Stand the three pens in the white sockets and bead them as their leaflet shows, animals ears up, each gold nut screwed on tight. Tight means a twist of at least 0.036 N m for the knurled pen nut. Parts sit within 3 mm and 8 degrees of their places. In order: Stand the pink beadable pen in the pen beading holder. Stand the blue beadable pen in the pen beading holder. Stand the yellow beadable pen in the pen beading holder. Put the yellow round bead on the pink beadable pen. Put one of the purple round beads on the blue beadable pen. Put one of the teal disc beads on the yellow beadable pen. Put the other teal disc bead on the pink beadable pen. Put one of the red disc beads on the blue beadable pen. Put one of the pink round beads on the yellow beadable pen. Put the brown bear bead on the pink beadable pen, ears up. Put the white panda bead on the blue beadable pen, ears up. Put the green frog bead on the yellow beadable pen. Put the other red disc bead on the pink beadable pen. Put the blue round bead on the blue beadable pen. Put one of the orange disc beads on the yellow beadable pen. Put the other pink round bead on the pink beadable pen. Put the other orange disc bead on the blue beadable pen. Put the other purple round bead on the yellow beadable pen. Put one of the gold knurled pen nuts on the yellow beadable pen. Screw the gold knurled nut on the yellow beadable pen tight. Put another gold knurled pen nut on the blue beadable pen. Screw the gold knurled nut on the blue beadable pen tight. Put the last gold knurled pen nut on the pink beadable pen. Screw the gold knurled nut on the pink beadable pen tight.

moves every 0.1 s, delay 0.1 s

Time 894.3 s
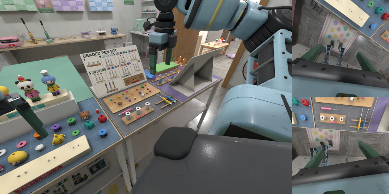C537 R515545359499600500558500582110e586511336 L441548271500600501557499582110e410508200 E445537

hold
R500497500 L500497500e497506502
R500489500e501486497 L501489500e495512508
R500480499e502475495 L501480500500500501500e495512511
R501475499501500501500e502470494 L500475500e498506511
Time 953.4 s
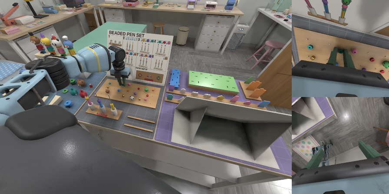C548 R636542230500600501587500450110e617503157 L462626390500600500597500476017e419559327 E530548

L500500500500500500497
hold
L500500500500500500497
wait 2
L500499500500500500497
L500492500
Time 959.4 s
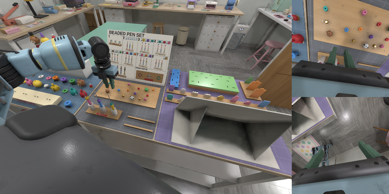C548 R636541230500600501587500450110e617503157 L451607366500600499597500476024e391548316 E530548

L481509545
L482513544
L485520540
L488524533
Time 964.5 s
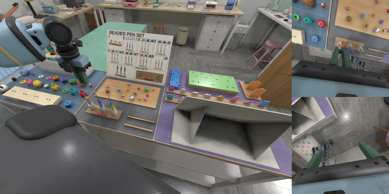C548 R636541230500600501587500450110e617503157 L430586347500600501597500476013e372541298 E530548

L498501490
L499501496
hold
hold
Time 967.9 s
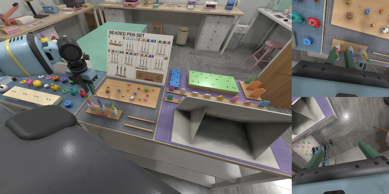C548 R636541230500600501587500450110e617503157 L434601350500600500597500476027e375544301 E530548

L548508527e540508536
L548510525
L548509526
L548509526
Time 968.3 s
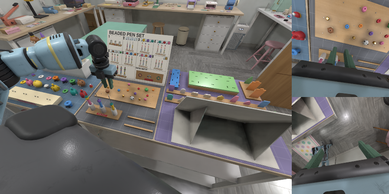C548 R636542230500600500587500450110e617503157 L454604362500600499597500476024e391548316 E530548

L548510526501500500500
L548511525
L545516524e551506516
L540524523
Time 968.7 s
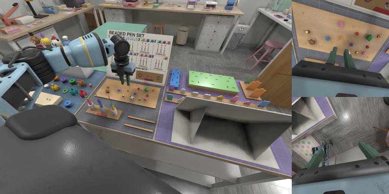C548 R636542230500600500587500450110e617503157 L475608373500600499597500476024e413552327 E530548

L531526519
L519522512
L509514506
L503507502
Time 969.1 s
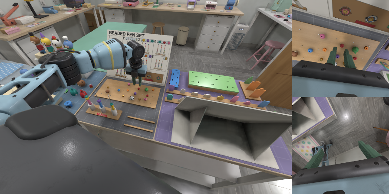C548 R636542230500600500587500450110e617503157 L488618381500600499597500476024e430556330 E530548

L501503501
hold
hold
hold
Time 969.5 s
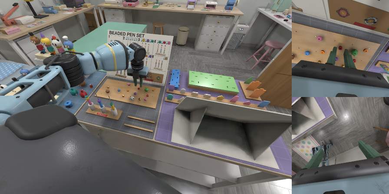C548 R636542230500600501587500450110e617503157 L489620382500600500597500476024e432557330 E530548

hold
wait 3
L500507499
L500513498
L500516498
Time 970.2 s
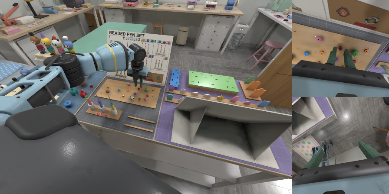C548 R636542230500600501587500450110e617503157 L489622381500600500597500476024e432557330 E530548

L500513499
L500508500
hold
hold
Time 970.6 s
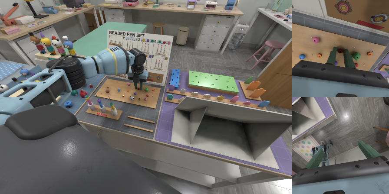C548 R636542230500600501587500450110e617503157 L489626381500600500597500476024e432560329 E530548

L500500500500500500497
hold
hold
L500500500500500500497
hold
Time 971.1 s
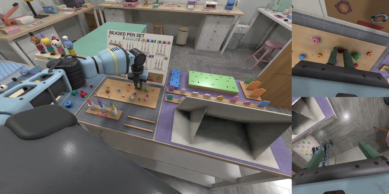C548 R636542230500600501587500450110e617503157 L489627381500600500597500476021e433560329 E530548

L500500500500500500497
hold
L500500500500500500497
hold
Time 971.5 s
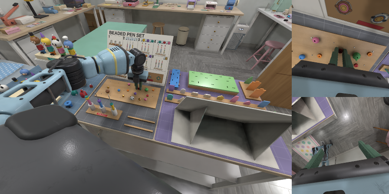C548 R636542230500600501587500450110e617503157 L489627381500600500597500476015e433560329 E530548

L500500500500500500497
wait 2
L500498500
L500491500
L498481499
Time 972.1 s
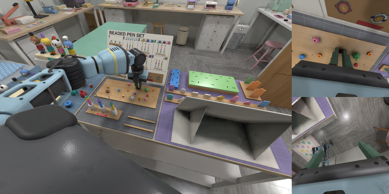C548 R636542230500600501587500450110e617503157 L489626381500600500597500476013e432560329 E530548

L493468494
L487458488e474480500
L478458480e464479497
L471464473e458483493
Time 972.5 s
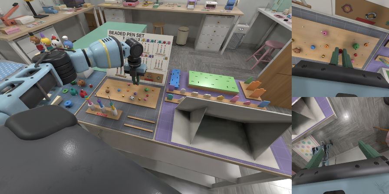C548 R636542230500600501587500450110e617503157 L485611377500600501597500476013e426554330 E530548

L467468469e454485488
L466468468
L466468468
L466470468
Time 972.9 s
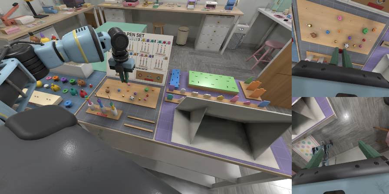C548 R636542230500600501587500450110e617503157 L471597364501600501597500476013e407547325 E530548

L464474467
L462478465
L461486464
L463493465
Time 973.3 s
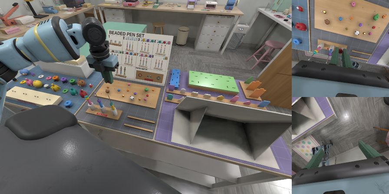C548 R636542230500600501587500450110e617503157 L456586350501600501597500476013e390543315 E530548

L472498473
L482501483
L491501492
L496501497
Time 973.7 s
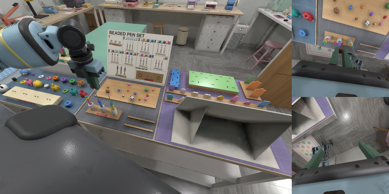C548 R636542230500600501587500450110e617503157 L445586340500600501597500476013e378542304 E530548

hold
hold
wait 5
L499502496
L498505492
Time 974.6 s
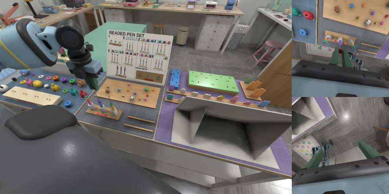C548 R636542230500600501587500450110e617503157 L444586340500600500597500476013e377542303 E530548

L498506494
L499505498
L500506500
L500508500
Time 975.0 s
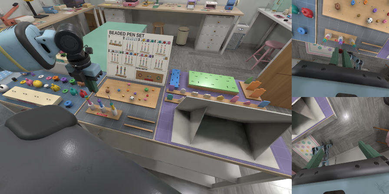C548 R636542230500600501587500450110e617503157 L444588338500600500597500476013e375542302 E530548

L500515500
L500523500
L500527500
L500526500
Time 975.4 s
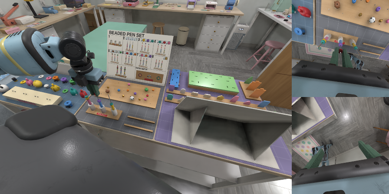C548 R636542230500600501587500450110e617503157 L444595338500600500597500476013e375543302 E530548

L500517500
L500508500
hold
hold
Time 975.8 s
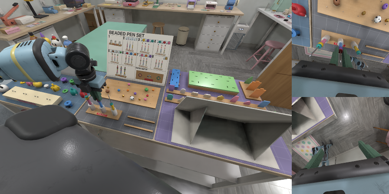C548 R636542230500600501587500450110e617503157 L444602338500600500597500476013e375544302 E530548

hold
L500500500500500500514
hold
hold
hold
